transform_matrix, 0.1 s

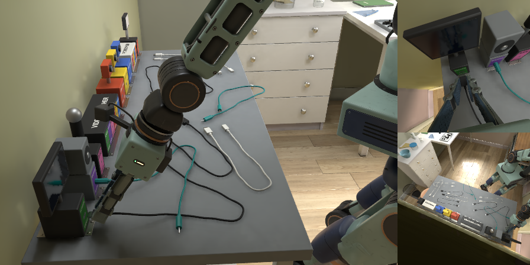R 318 585 851, 36 40 -84, 74 -67 -1, 18. Base. Camera -175 813 1313, 62 -59 -51, -70 -71 -2
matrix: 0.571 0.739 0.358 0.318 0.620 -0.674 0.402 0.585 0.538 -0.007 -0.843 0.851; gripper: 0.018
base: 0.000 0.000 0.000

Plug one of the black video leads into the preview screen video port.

matrix: 0.570 0.739 0.358 0.322 0.620 -0.673 0.403 0.589 0.539 -0.008 -0.842 0.851; gripper: 0.000
